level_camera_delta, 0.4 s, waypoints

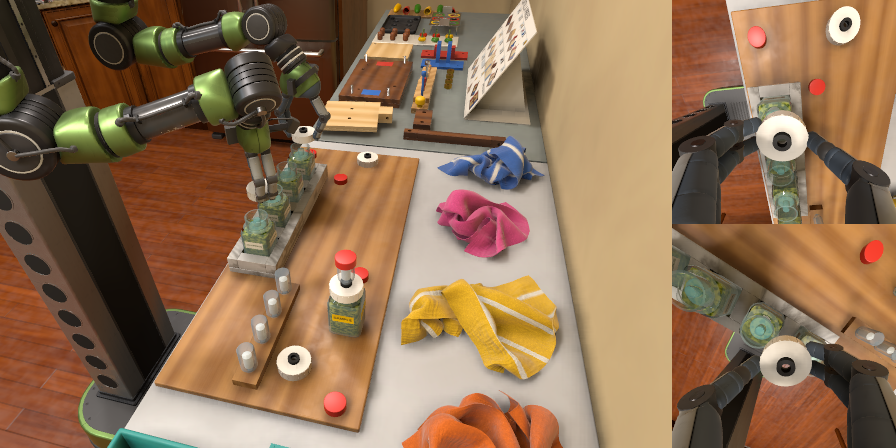R -159 494 737, 0 100 -1, 38 -1 -92, 45, tips 0 -31 145, 12 31 146, -12 32 147. L -87 490 948, 0 100 0, 90 0 -43, 45, tips 0 31 145, 12 -32 146, -12 -32 146. Base. Camera 650, -2 63 78, 100 3 0

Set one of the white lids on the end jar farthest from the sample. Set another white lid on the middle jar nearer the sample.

R513510540501485500485t500515497i500488498m500487498 L488515503500498500485t500485496i500512498m500512498 B500500500
